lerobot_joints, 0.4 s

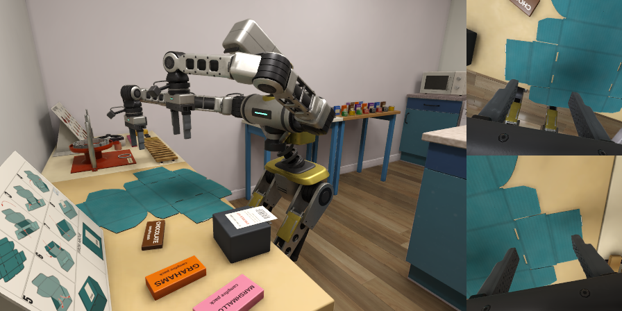R joints 96 48 -84 78 92 -102 25, 514 -307 153, 0 0 -100, 10 -100 0, 74. L joints 121 13 -100 76 -60 95 -118, 456 29 254, 0 0 -100, 1 -100 0, 71. Torso joints 306. Base. Camera 783 815 432, -53 -80 -29, -83 56 -2
{"right_j1.pos": 96.2, "right_j2.pos": 48.4, "right_j3.pos": -83.8, "right_j4.pos": 78.1, "right_j5.pos": 92.1, "right_j6.pos": -101.5, "right_j7.pos": 24.6, "right_grip.pos": 67, "left_j1.pos": 121.1, "left_j2.pos": 13.2, "left_j3.pos": -100.4, "left_j4.pos": 76.0, "left_j5.pos": -60.1, "left_j6.pos": 94.8, "left_j7.pos": -117.9, "left_grip.pos": 64, "t1.pos": 305.6, "forward.pos": 0.0, "left.pos": 0.0, "turn_left.pos": 0.0}

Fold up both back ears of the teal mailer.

{"right_j1.pos": 89.4, "right_j2.pos": 44.5, "right_j3.pos": -85.1, "right_j4.pos": 68.7, "right_j5.pos": 88.2, "right_j6.pos": -94.1, "right_j7.pos": 19.0, "right_grip.pos": 0, "left_j1.pos": 112.5, "left_j2.pos": 18.1, "left_j3.pos": -107.0, "left_j4.pos": 80.0, "left_j5.pos": -67.2, "left_j6.pos": 84.8, "left_j7.pos": -119.1, "left_grip.pos": 0, "t1.pos": 305.7, "forward.pos": 0.0, "left.pos": 0.0, "turn_left.pos": 0.0}
